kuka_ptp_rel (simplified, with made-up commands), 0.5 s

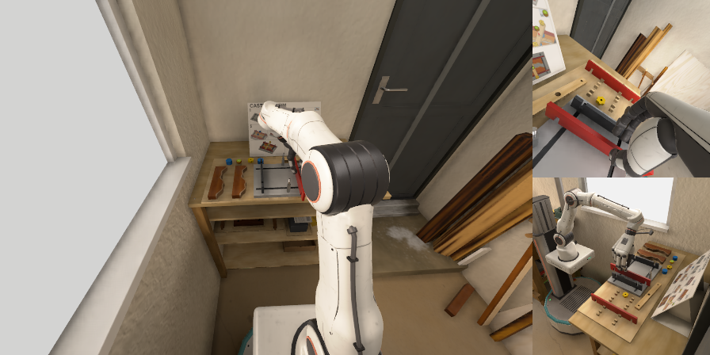R joints -11 22 82 -68 102 75, 648 -26 103, 0 0 -100, 0 -100 0, 24, tips 21 44 177, 34 89 178, 9 89 178, -14 57 93, -30 56 84. Torso joints 406. Camera 26 153 601, 76 -3 -65, -4 -100 0

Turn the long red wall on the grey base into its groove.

PTP_REL {A1 -0.01, A2 0.80, A3 2.43, A4 1.35, A5 -3.50, A6 3.52}
GRIP(15.6)
SET_thumb({thumb_x 0.0, thumb_y 4.9, thumb_z 0.0})
SET_index({index_x -0.2, index_y -6.7, index_z 0.3})
SET_middle({middle_x 0.0, middle_y -5.8, middle_z 0.0})
